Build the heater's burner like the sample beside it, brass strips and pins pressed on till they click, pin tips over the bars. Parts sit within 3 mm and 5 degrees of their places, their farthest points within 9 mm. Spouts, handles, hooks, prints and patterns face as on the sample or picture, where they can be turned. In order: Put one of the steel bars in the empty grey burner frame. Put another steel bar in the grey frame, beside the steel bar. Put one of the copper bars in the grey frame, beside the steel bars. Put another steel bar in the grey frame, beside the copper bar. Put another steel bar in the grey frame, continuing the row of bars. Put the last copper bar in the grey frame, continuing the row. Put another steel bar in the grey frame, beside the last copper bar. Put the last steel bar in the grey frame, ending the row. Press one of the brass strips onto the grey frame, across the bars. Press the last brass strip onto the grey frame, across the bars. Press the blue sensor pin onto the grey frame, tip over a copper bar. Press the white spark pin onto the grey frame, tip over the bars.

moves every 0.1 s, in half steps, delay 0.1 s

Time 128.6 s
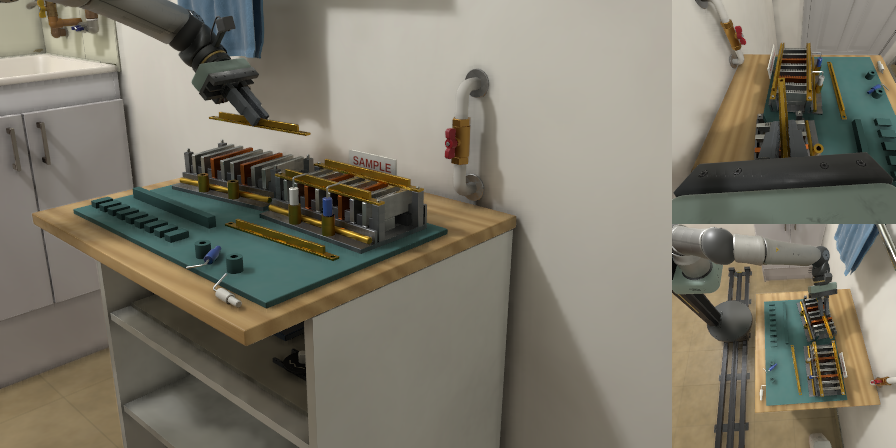C520 R466565571562563452439499421012e382500528

R499526576
R500542548
R500550524
R500544508
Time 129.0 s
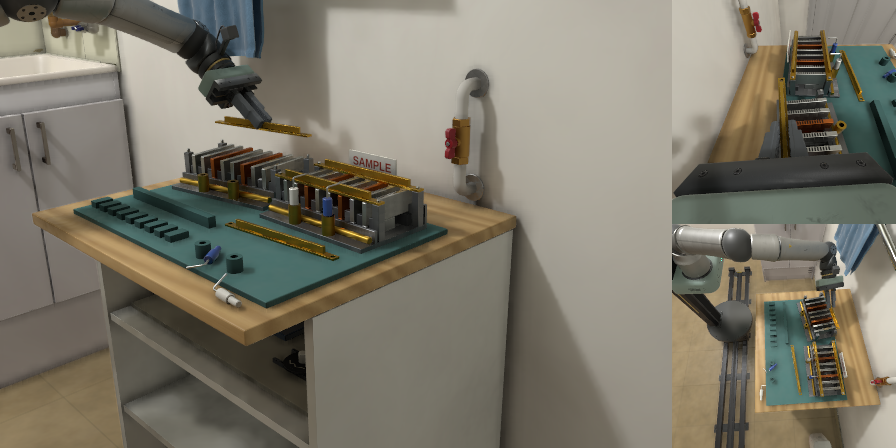C520 R466573583562562452439500421012e382508539

R500530503
R500514500
hold
hold
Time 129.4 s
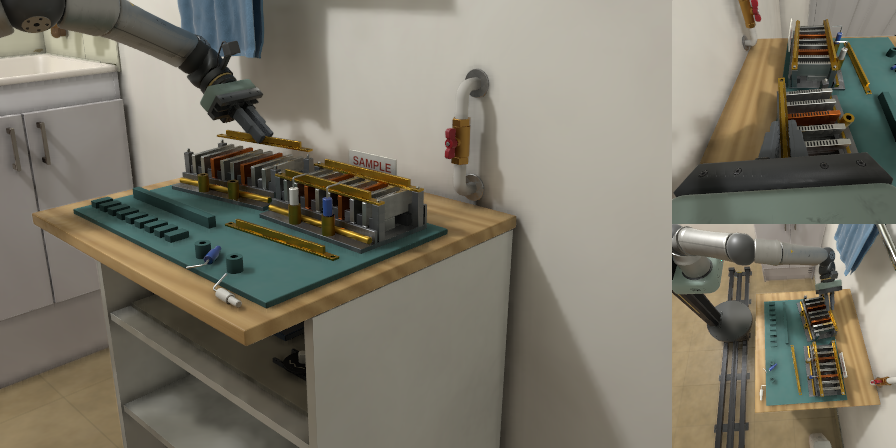C520 R466577583562562452439500421012e383510540

R500504497499502499500
R500508497
R501512499
R501512499
R501510499
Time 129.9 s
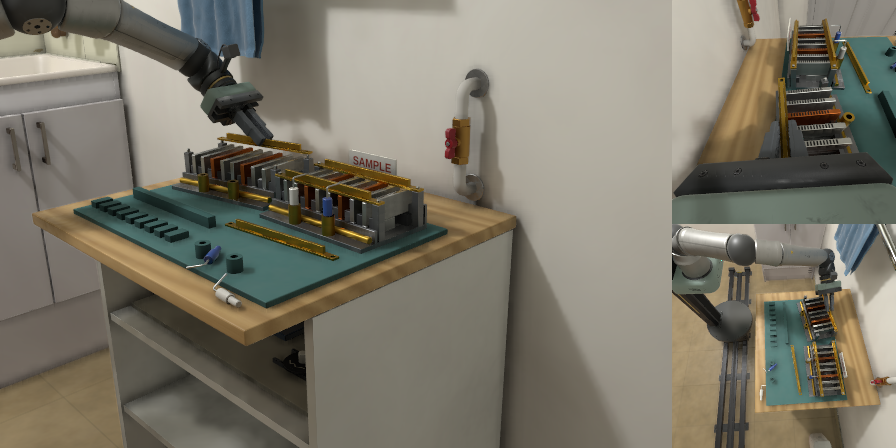C520 R466579583562561451439500421012e383512540

R500506500
R500504500
hold
hold
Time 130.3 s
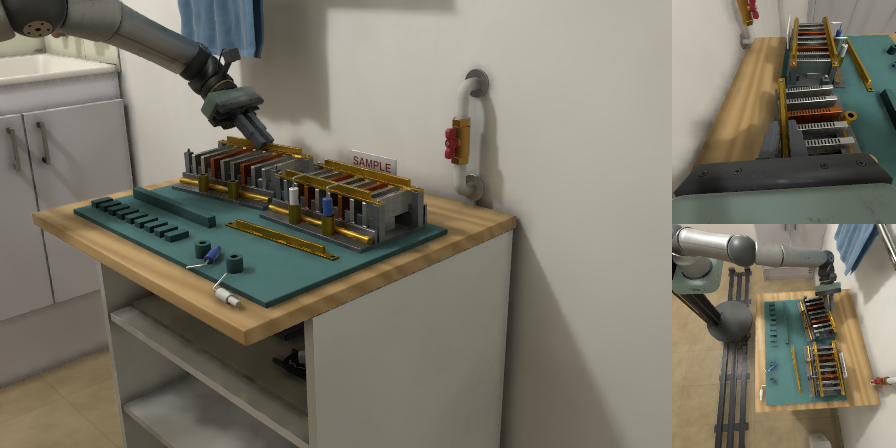C520 R466580583563561451439500421012e383512540

R500502500500500500500
R500502500500500500510
R500502500500500500504
R500500500
R500496500
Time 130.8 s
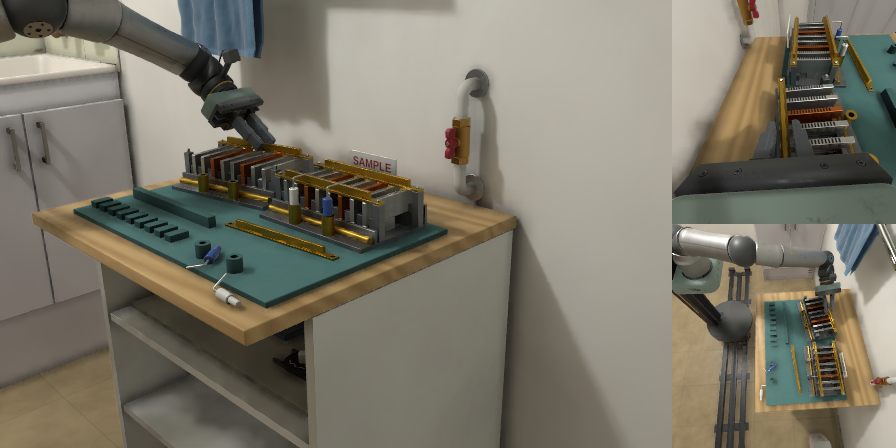C520 R466580583563561451439500421022e383513540

R500494500
hold
hold
hold
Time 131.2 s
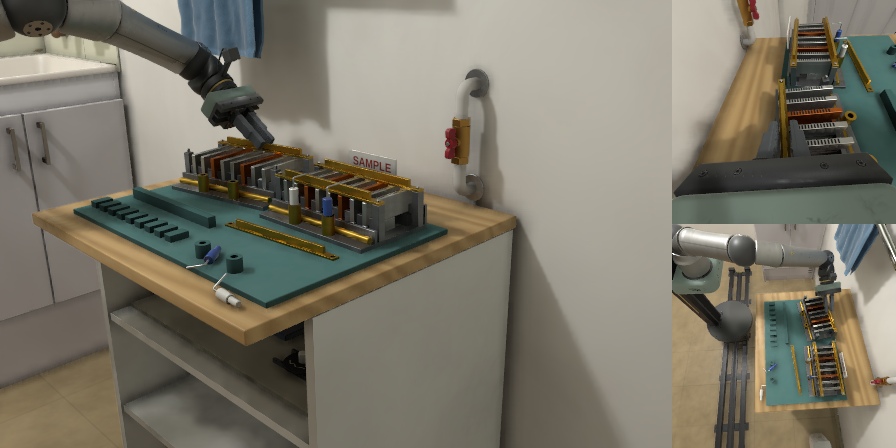C520 R466580583563561451439500421016e383512540

hold
hold
R500500500500500500484
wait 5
R503508497
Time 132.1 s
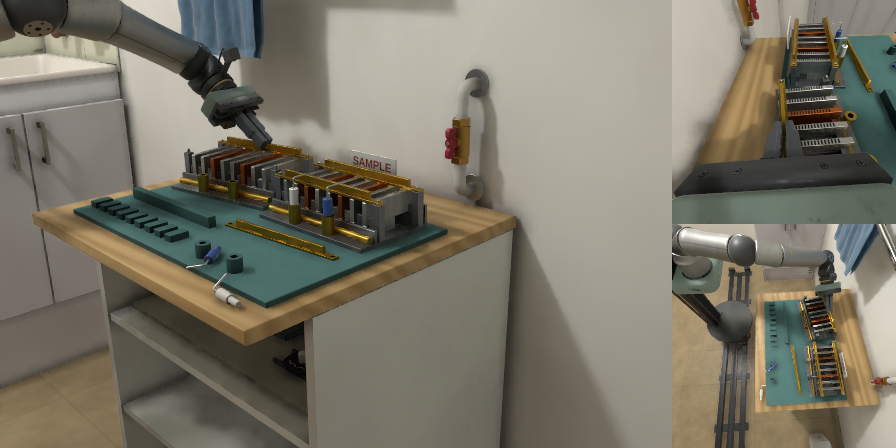C520 R466580583563561451439500421004e383512540

R507518496
R509528495
R510536493
R510538493
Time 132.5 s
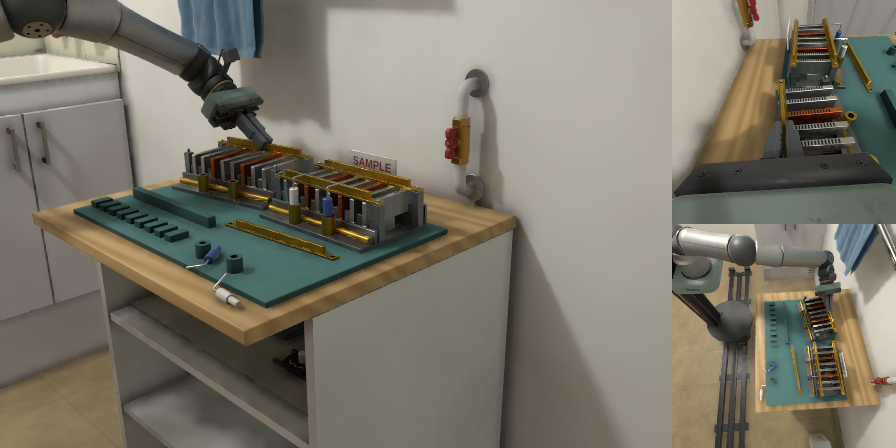C520 R466580583563559451438500421005e383513541

R512540492
R512542492
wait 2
R507528496
R504514499
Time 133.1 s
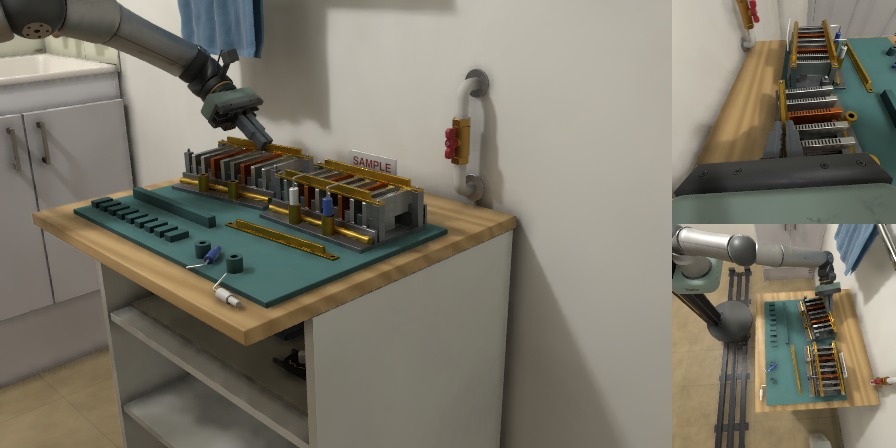C520 R466580583564559450438500421005e383513541

R500504500
R499498501
R499496501
hold
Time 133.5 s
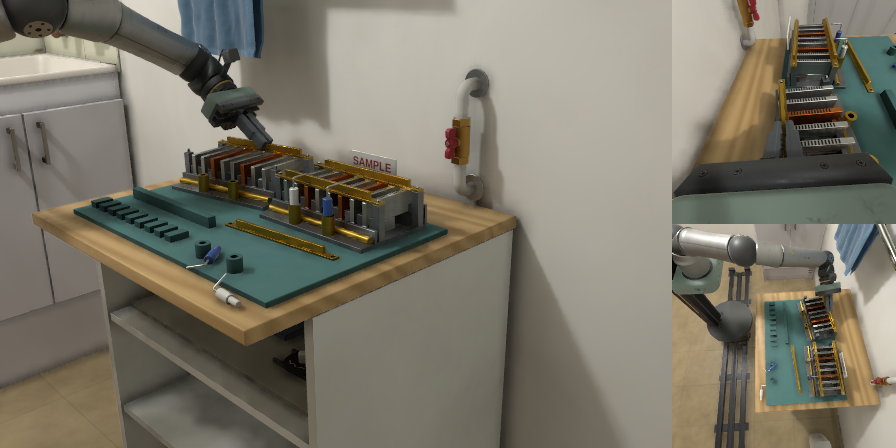C520 R466580583563560451439500421005e383512540

hold
R499496501501500499513
hold
hold
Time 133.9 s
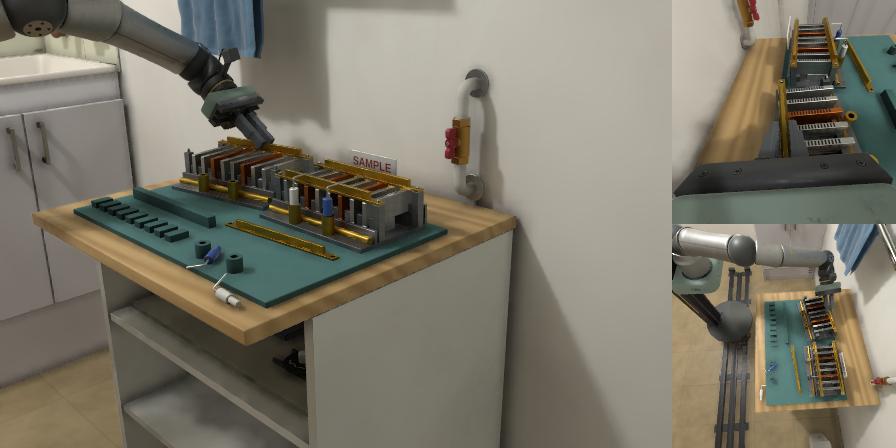C520 R466579583563560451439501421018e383512540

hold
R500494500
R500480500
R500468500
R500462497
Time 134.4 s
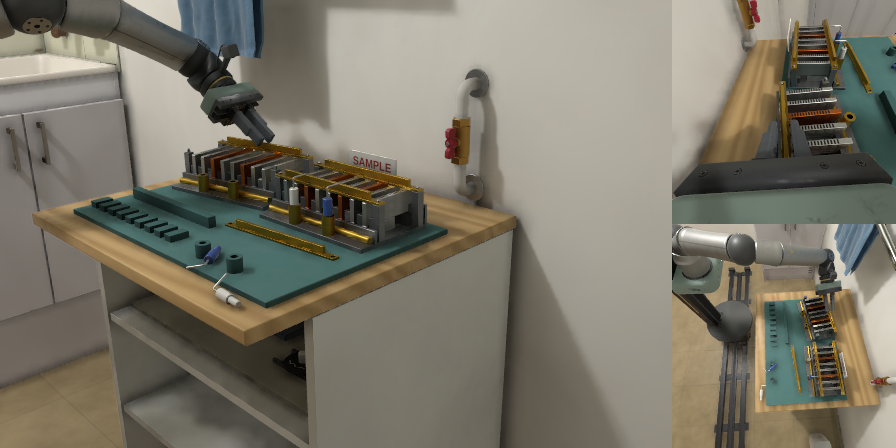C520 R466576583563561451439501421018e383509540

R502468485
R505482463497502497500
R512496435495504494500
R514504412493504493500
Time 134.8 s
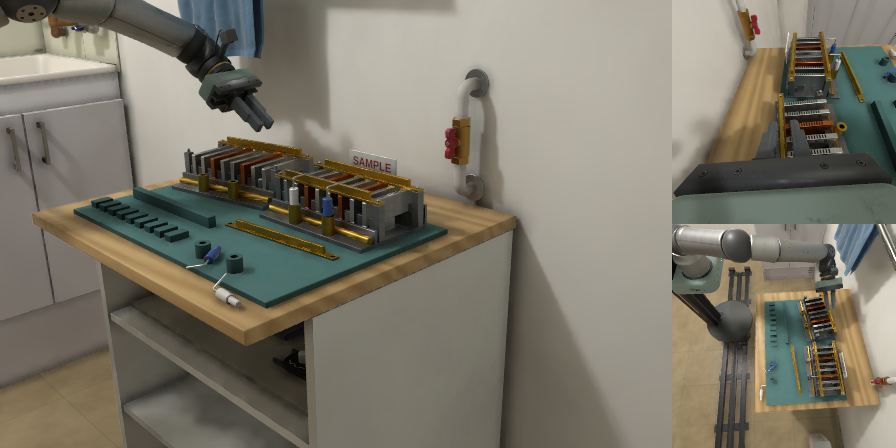C520 R467571577564559450438501422018e383505534

R518508395492504491500
R518512389493504490500
R518512386493504493500
R517512385495504494500
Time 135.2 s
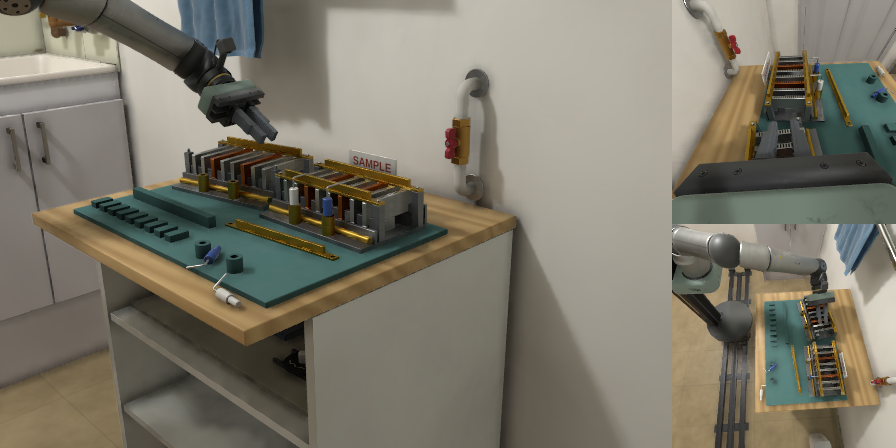C520 R471572554566552445436501423018e383502520

R517514388
R517514388499502499500
R517514388501502501500
R517516393503502503500
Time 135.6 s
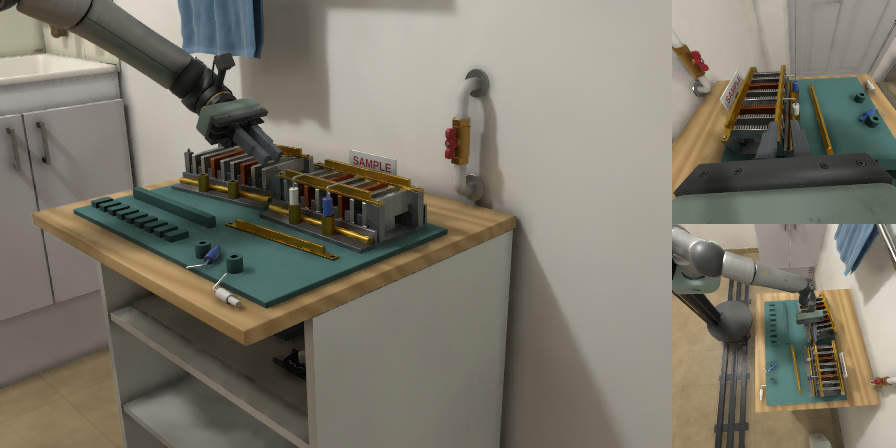C520 R474575529566549443434501425018e381501505

R515518397501502504500
R513526407501500504500
R511534425503500503500
R508544452
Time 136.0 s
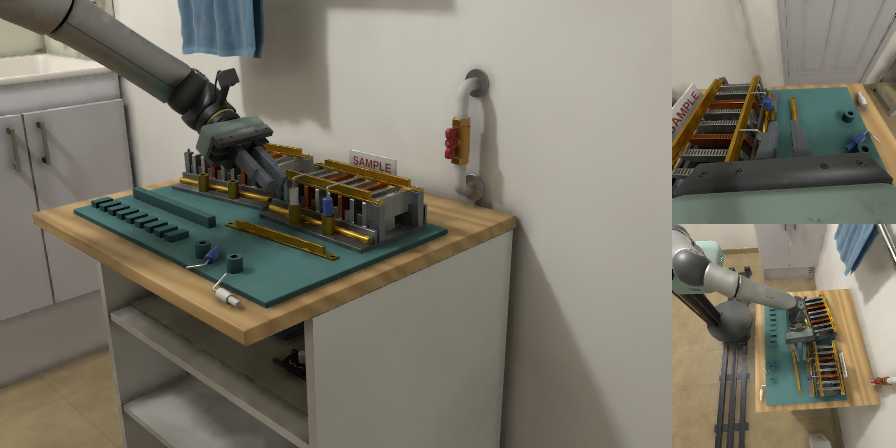C520 R477580508564552443434500425018e379502494

R504542478
R500534492
R499518499
hold
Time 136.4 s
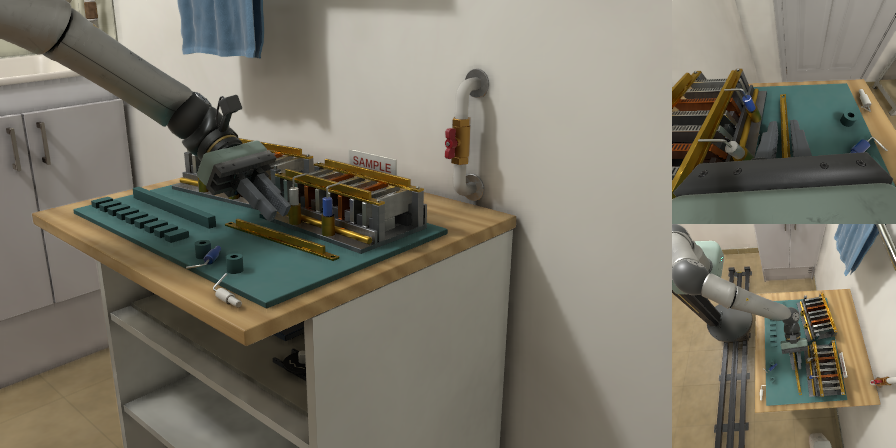C520 R478588503564553443434500425018e380507493

hold
R500500500
hold
R503504500501500501500
R504512499
R504520499
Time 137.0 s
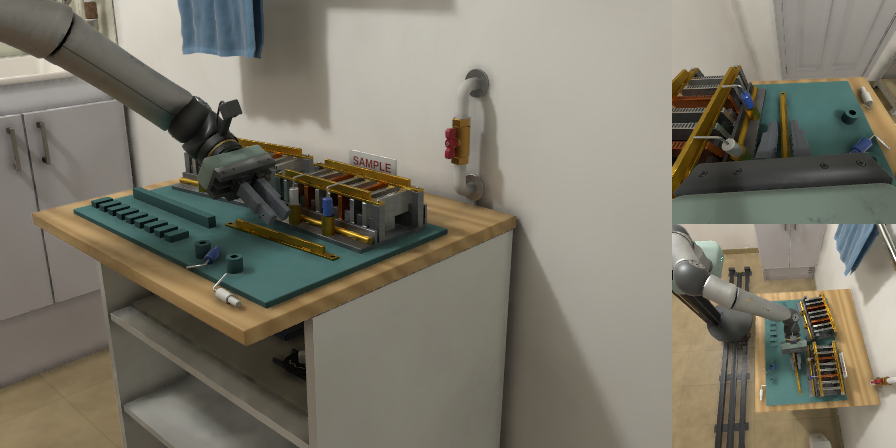C520 R478589503563553444434500425018e380508493

R503524500
R501524501
R500520500
R500512500
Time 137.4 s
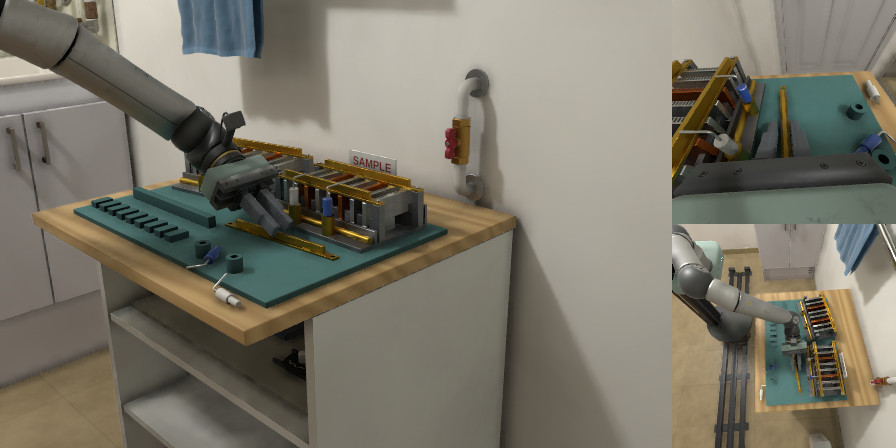C520 R479595503563553444434500425018e381511493

hold
hold
hold
R499500499500500500482
hold
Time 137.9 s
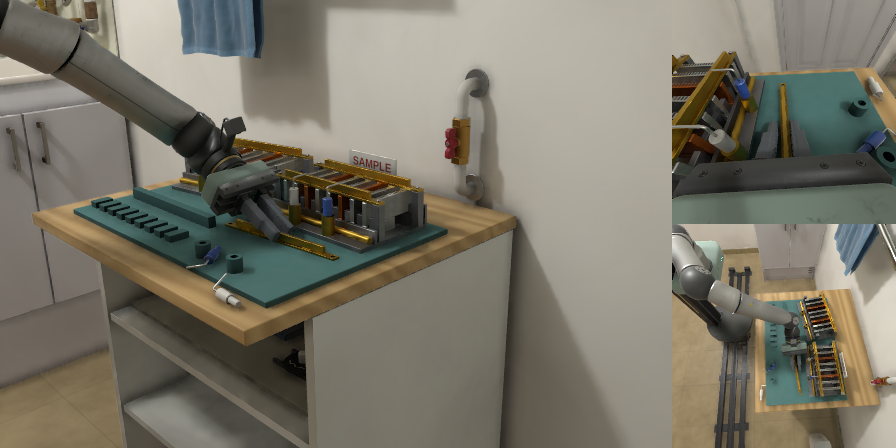C520 R479595503563553444434500425018e381512493

hold
hold
R500494500
R500480500
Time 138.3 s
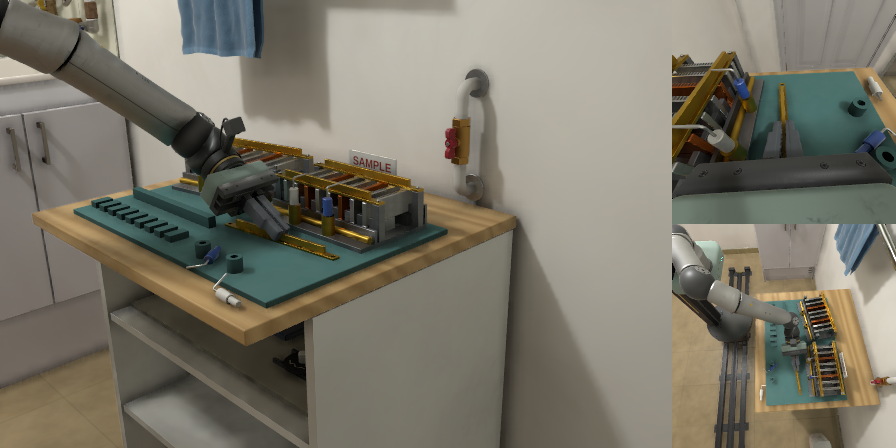C520 R479595503563553444434500425004e381512493

R498456504
R495434512
R487426533
R476432560
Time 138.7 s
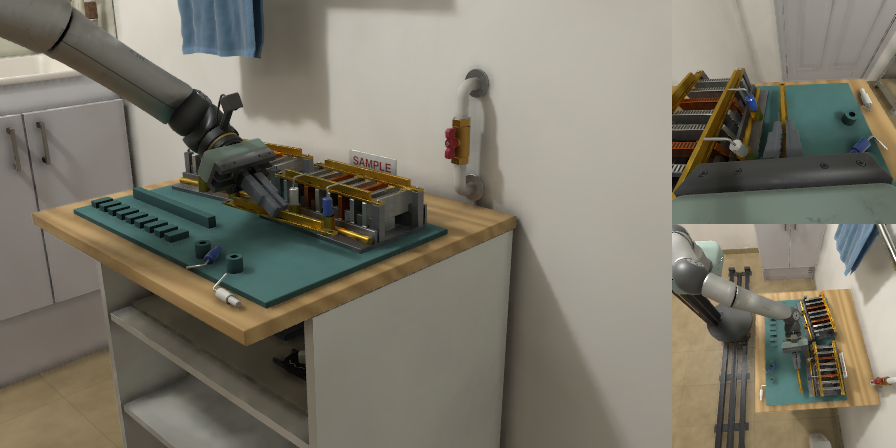C520 R477582506563553444434500425004e379503493

R466444582500498500500
R461456594500496500500
R458464600500496500500
R458468603
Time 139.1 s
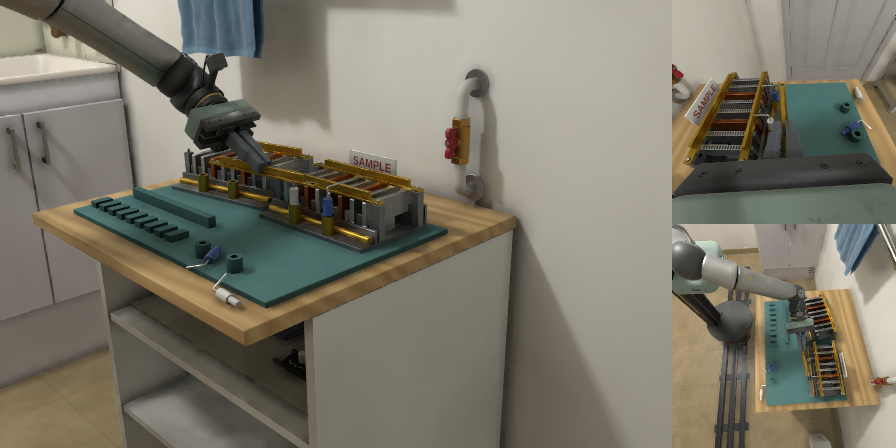C520 R469572526565553446436500424004e378495501

R457468601500498500500
R455472603499496501500
R458474600500496500500
R460482596500498500500
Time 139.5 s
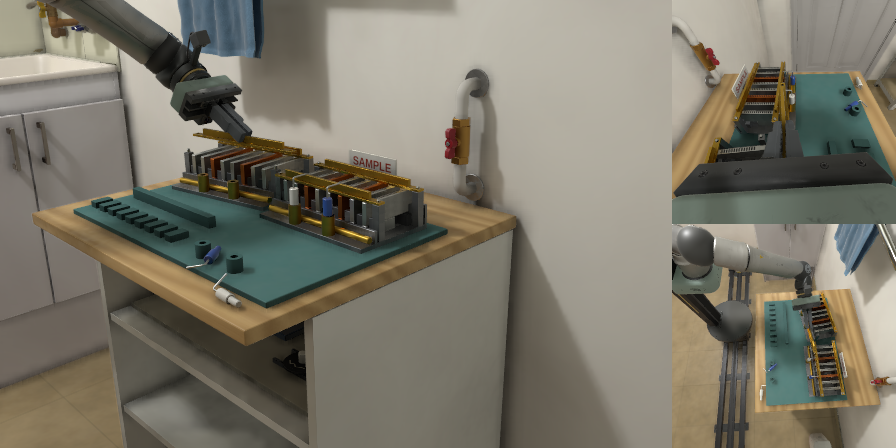C520 R460566549566553447437500422004e378491513

R465498583500498500500
R470518571500498500500
R480534550500498500500
R490546528
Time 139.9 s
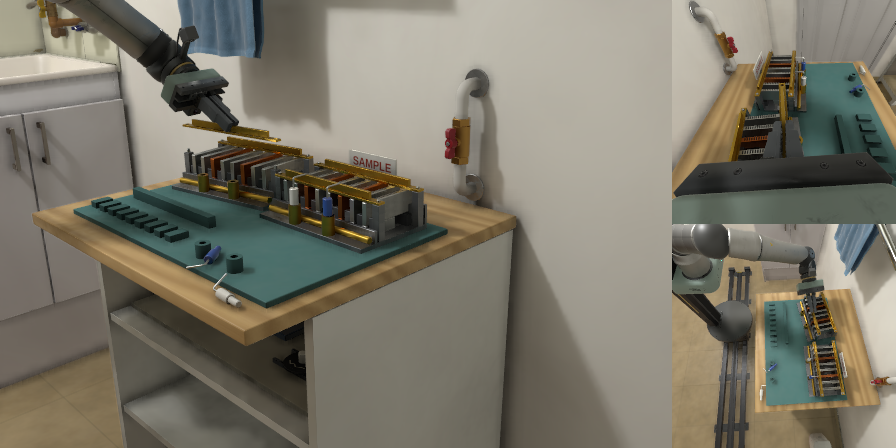C520 R453569564567553448438500421004e380494523

R495546510
R497534503
R500520500
hold
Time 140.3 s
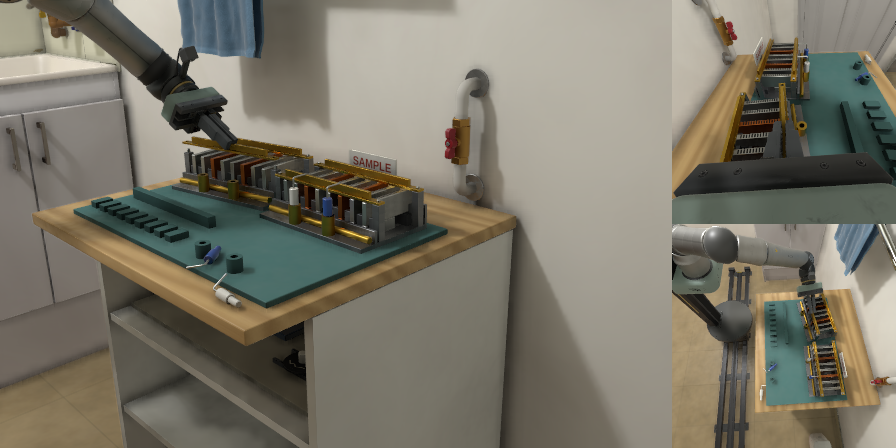C520 R453576566567553448439500421004e382499525

hold
hold
R499506501499498499500
R499512501
R500514500
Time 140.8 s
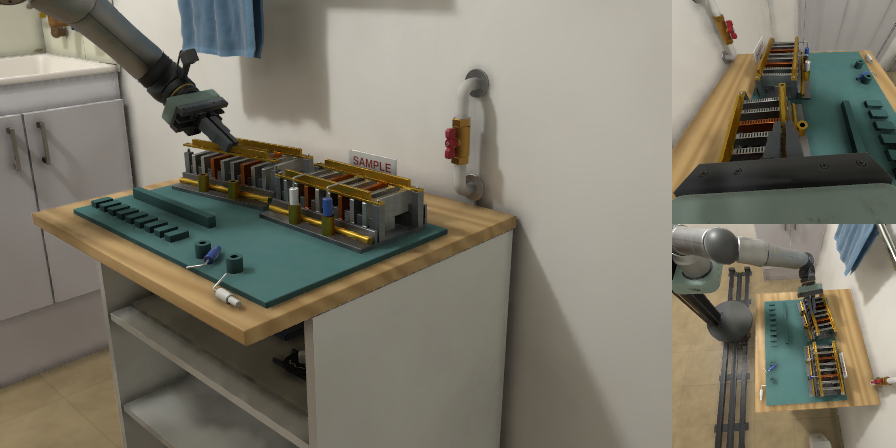C520 R452577566568552448439500421004e382500525

R500512500
R500512500
hold
hold
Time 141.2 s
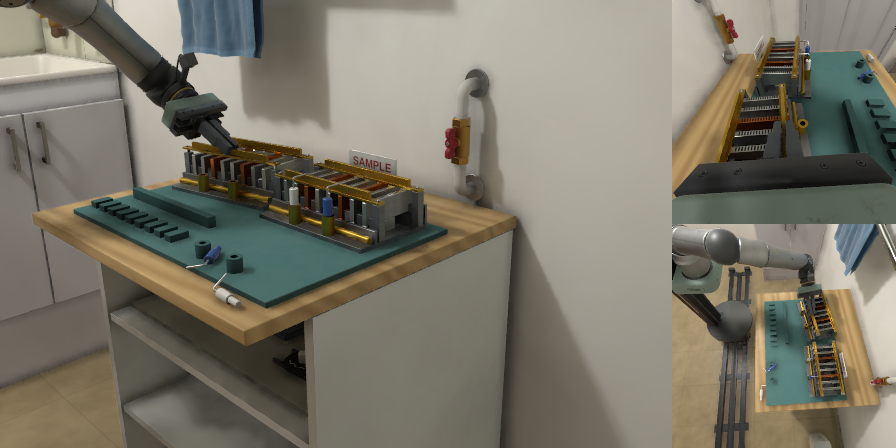C520 R452578566568552448439500421004e382500525

R500506500
R500500500
R500494500
R500490500
R500492500
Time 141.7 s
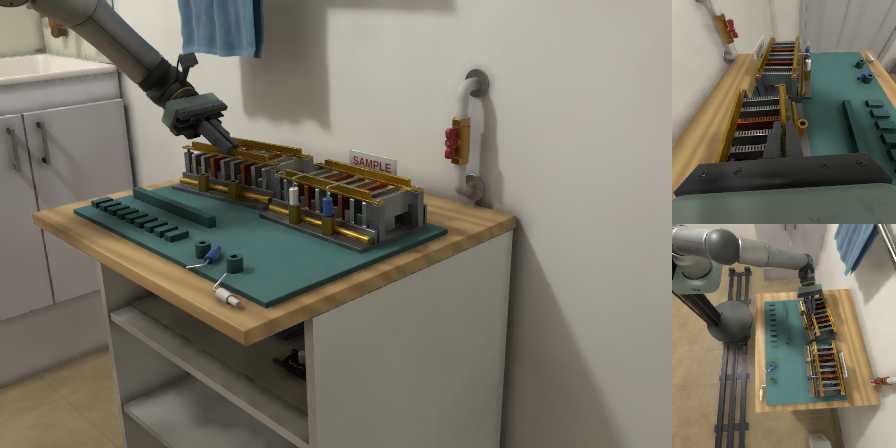C520 R452577566568552448439500421004e382500525

R500496500
hold
hold
R501504499499500499500
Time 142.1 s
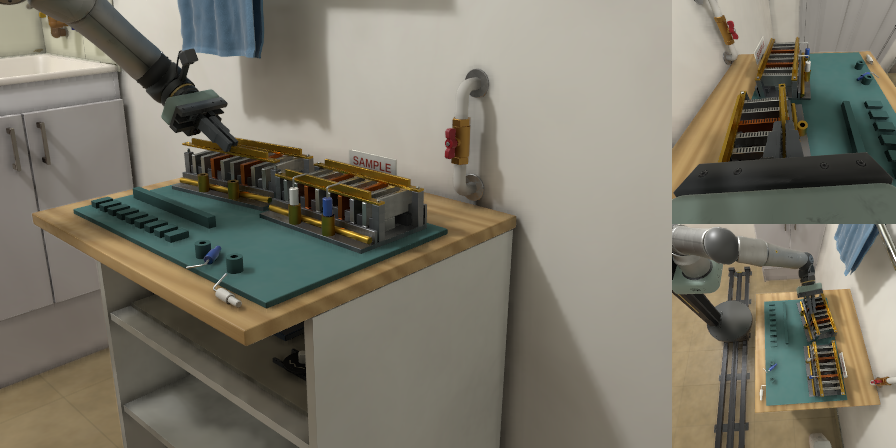C520 R452576566568553448439500421004e382499525

R501508499
R501510499497502500500
R500510500
R500510500499500499500
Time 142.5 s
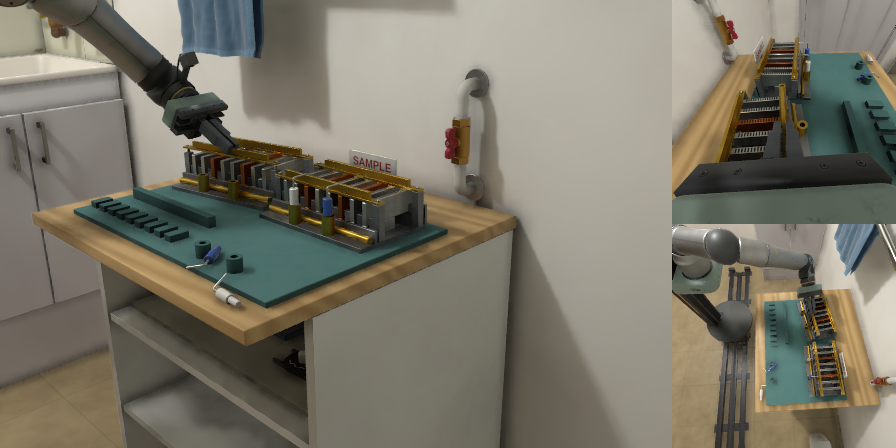C520 R453578565567551447439499421004e382501526

R500508500
R500504500
hold
hold
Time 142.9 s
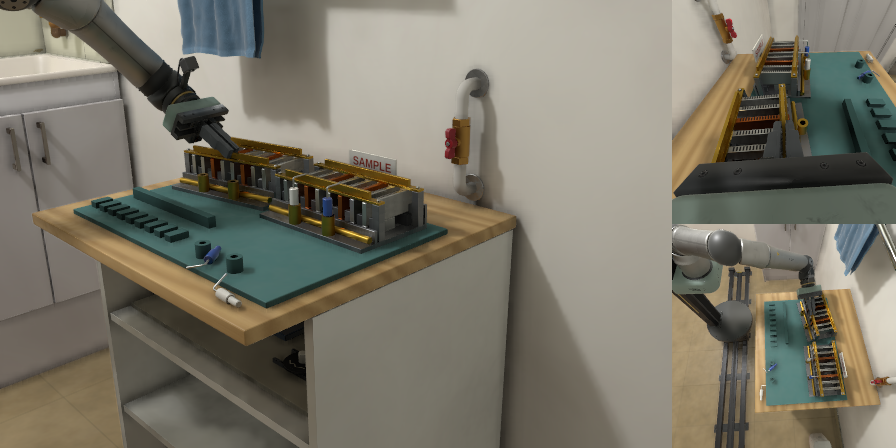C520 R453579565568551447439499421004e382501526

R503510497
R504520496
R507526493
R509534492
R510538493
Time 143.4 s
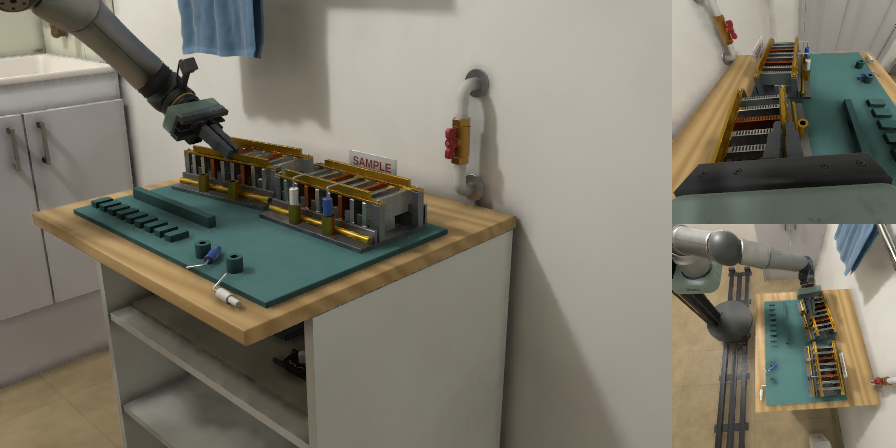C520 R453580565569549447439500421005e383502527

R512540492
R512542492
hold
hold
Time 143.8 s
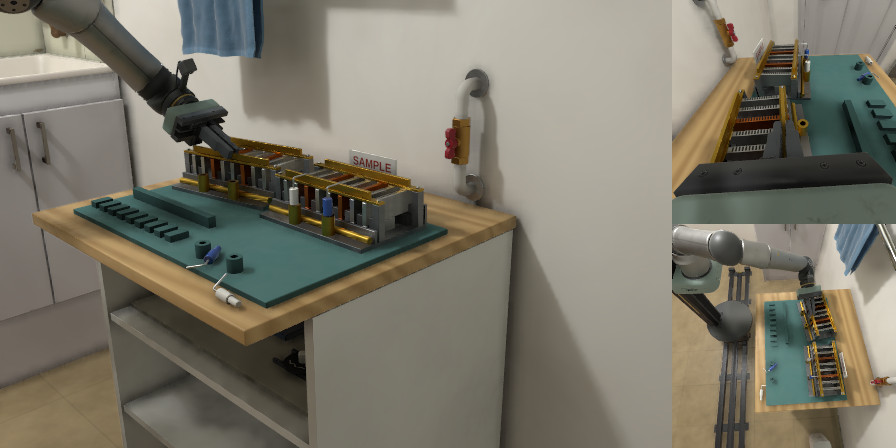C520 R453580565569548446439500421005e383503527

R506528495
R503516497
R500506500
R499500501
R499498501
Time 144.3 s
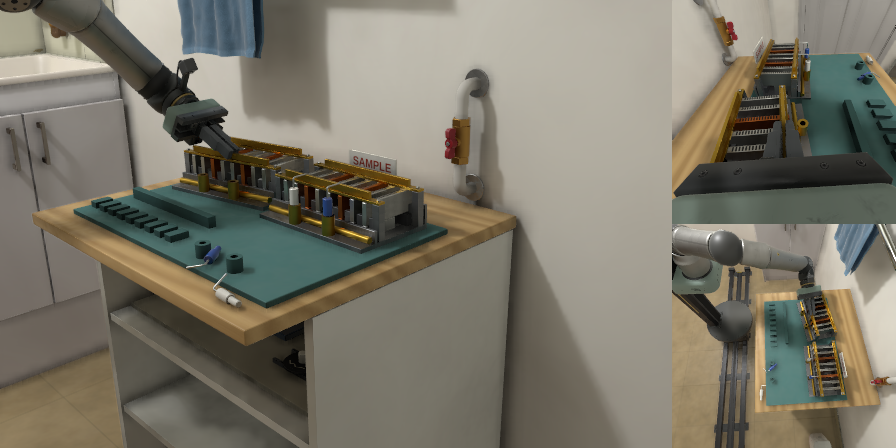C520 R453580565569550447439500421005e382502527

hold
hold
R499498501501500501517
hold
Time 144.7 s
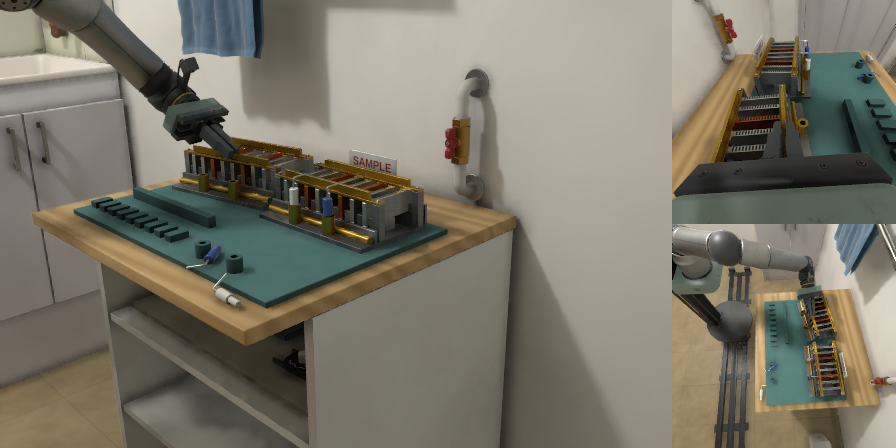C520 R453580565568550447439499421010e382502526

hold
hold
R500492500
R500480500
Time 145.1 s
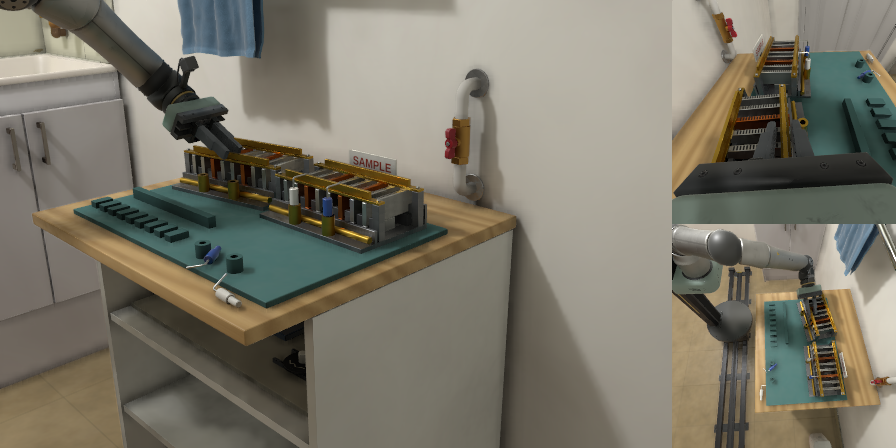C520 R453579566568551447439499421022e382501526

R500472500
R500472500
R500480500
hold
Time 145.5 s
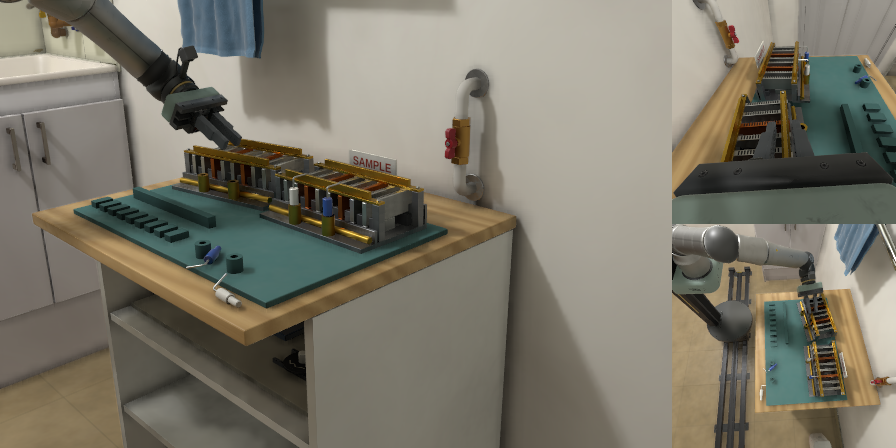C520 R453573566568551447439500421022e381498525

hold
R500500500
hold
B501498500
B501491500
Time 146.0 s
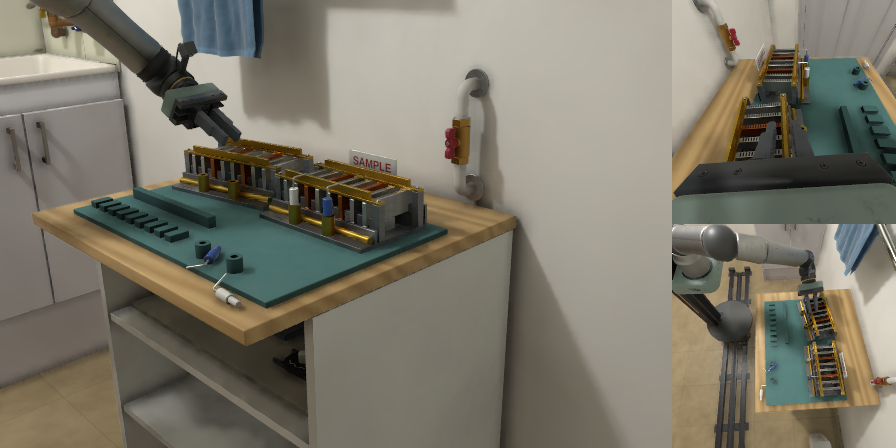C520 R453573566568551447439499421022e381497525

B500482500
B500472500
B501463500
B502455500
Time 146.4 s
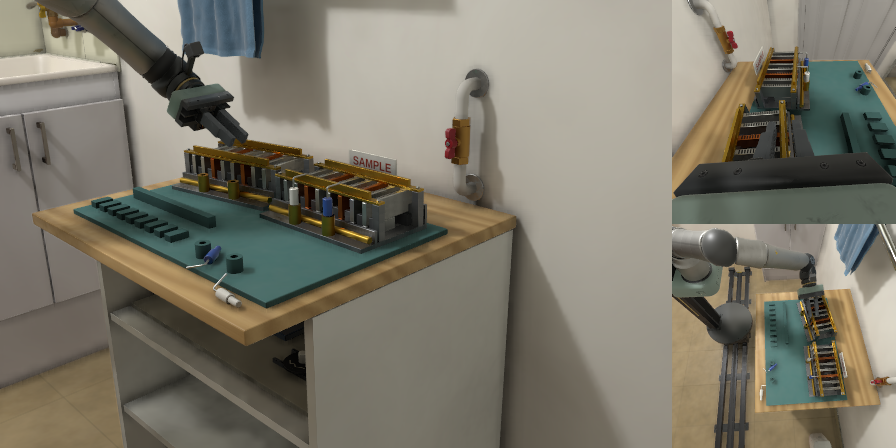C520 R459573559568551447439499421022e389497517

B502448500
B501442500
B501438500
B502434500
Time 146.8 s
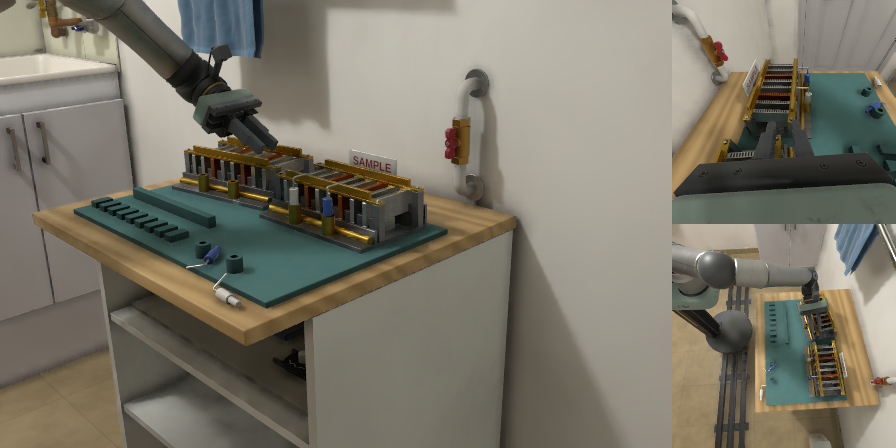C520 R475573542568551447439499421022e406497499

B503433500
B502432500
B501433500
B502435500
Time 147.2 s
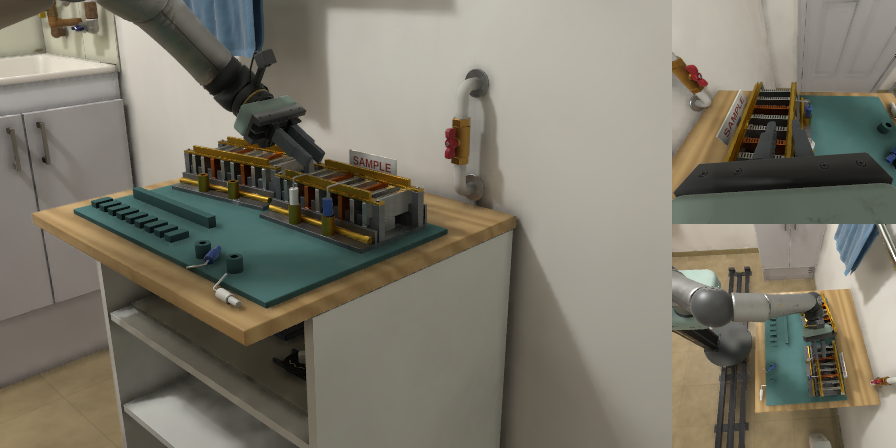C520 R496573520568551447439499421022e427497477

B502439499
B502444499
B502450500
B501457500
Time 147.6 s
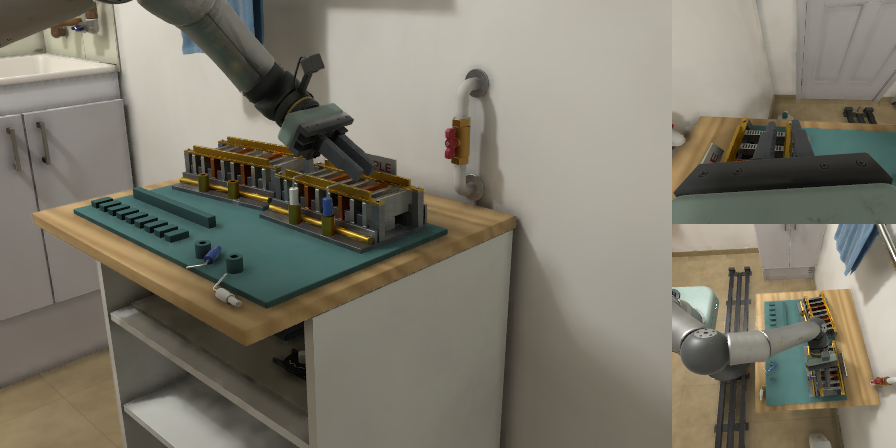C520 R514573501568551447439499421022e444497459

B501464500
B501473500
B500483500
B500493500
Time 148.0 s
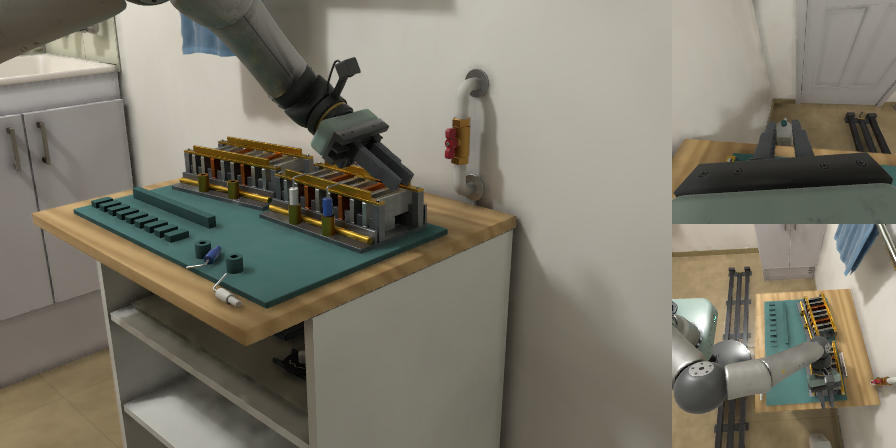C520 R524573490568551447439499421022e453497450

hold
hold
hold
hold
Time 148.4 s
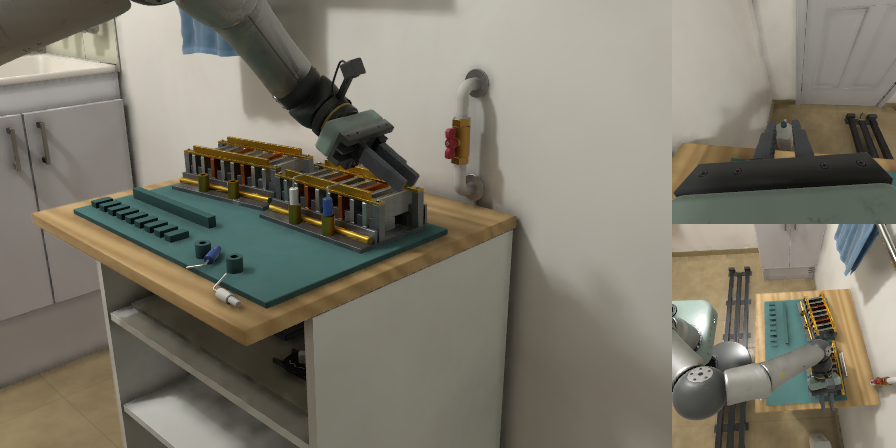C520 R525573490568551447439499421022e453497450

R493502498509500495500
R485504498522502488500
R473506497536502481500
R463508498549502474500
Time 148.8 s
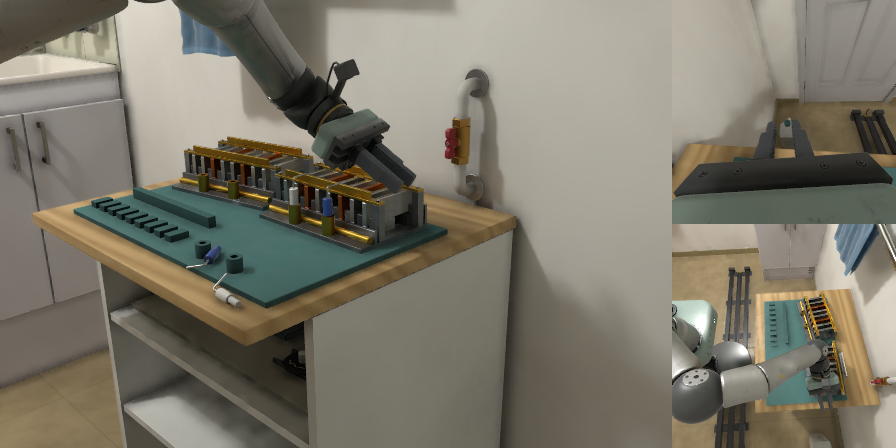C520 R522573490571552452438512422022e452496444

R454508493558502472500
R448508493562500471500
R444510494565496471500
R437512495565488476500
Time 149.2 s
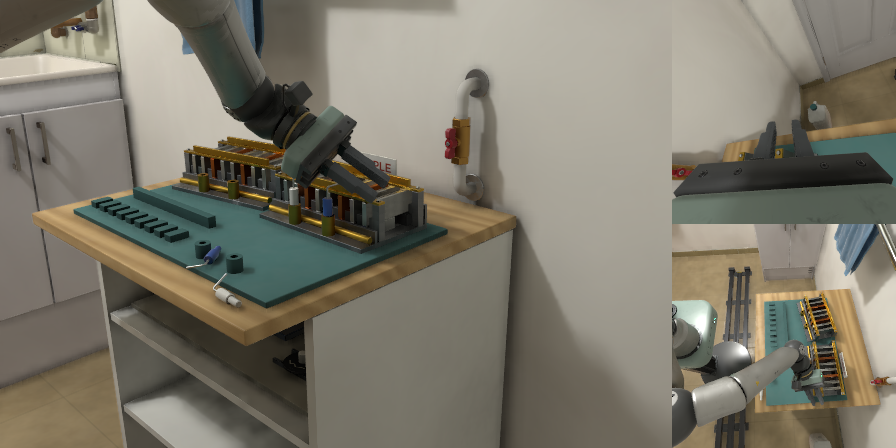C520 R512575489582551476446557438022e450494427

R428514495556474487500
R419516497545464499500
R407520498536458522500
R397526496526458544500
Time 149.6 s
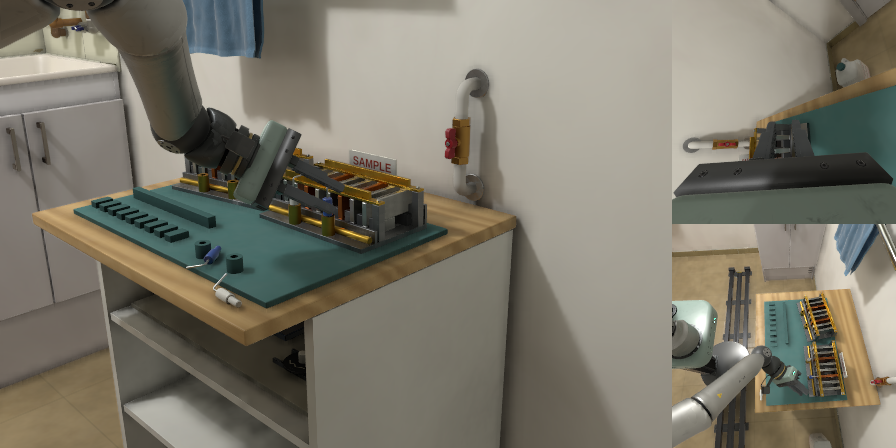C520 R495579488586550514460581456022e442496403

R397526493520470558500
R407526495518482565500
R421522496522498566500
R434516495528512567500e457442501
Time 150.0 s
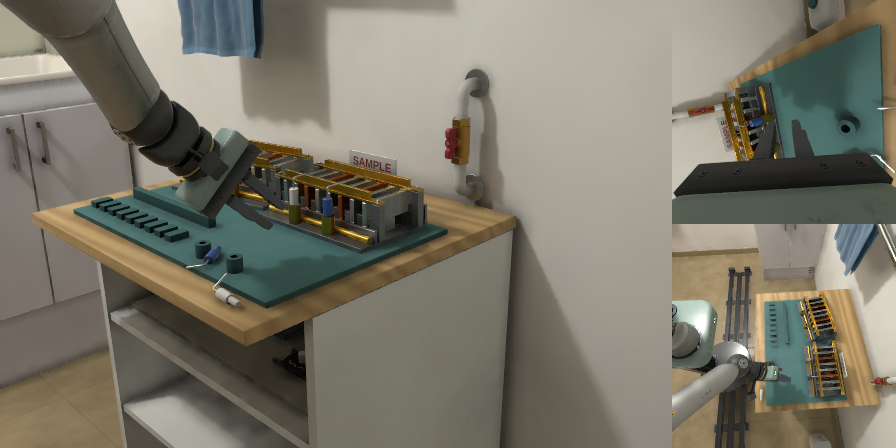C520 R473584487554575538436566460022e429486392

R448512496532522563500e467452505
R458508495533528557500e475460512
R469506498527526545500e485466516
R477504502522522534500e491464529
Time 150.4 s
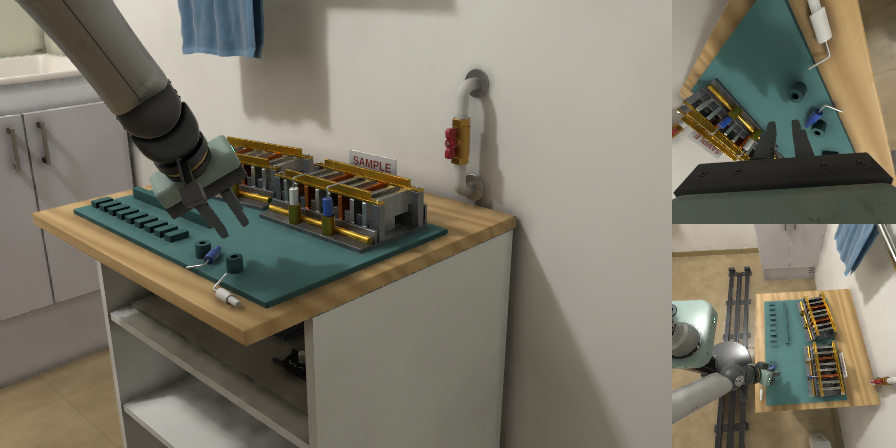C520 R462587486526582551408537486022e423477393

R483504499518520529500e496472525
R485506498518520529500e498538459
R480510499521522532500
R477512499521520532500e493596412
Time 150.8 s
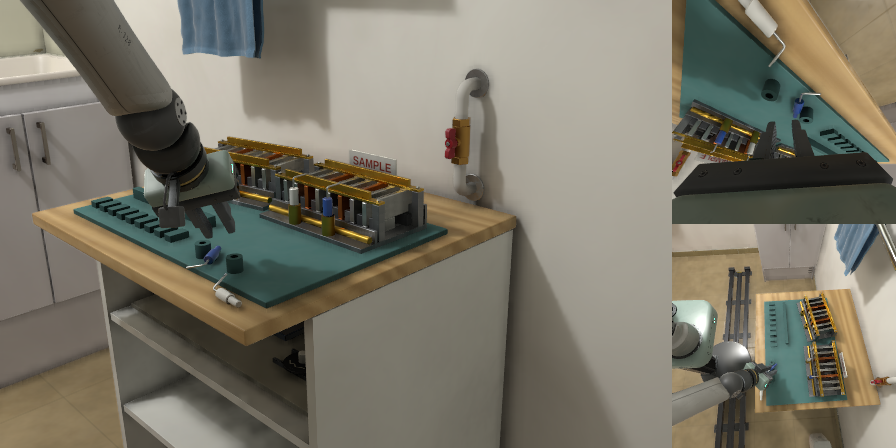C520 R458588486516579560401516506022e422484386

R483512502514514522500e497562452
R490512501509508513500e500534479
Re502516493
R500502500
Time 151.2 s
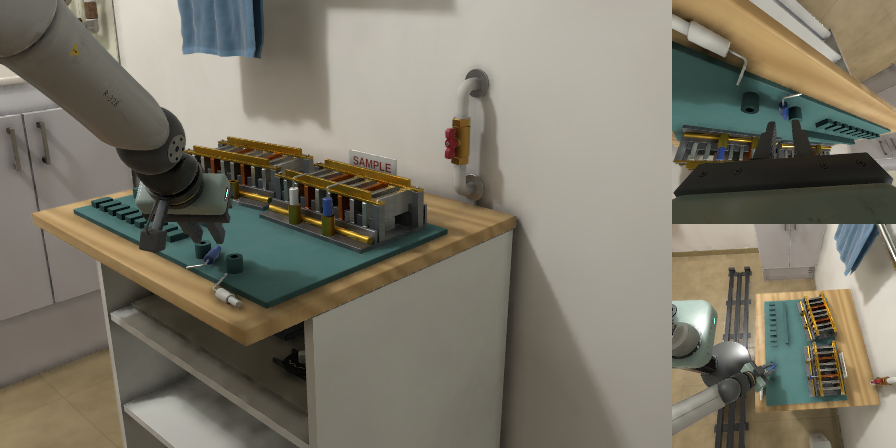C520 R455590486510574566401500516022e422493379

hold
hold
R499514499
R500526497
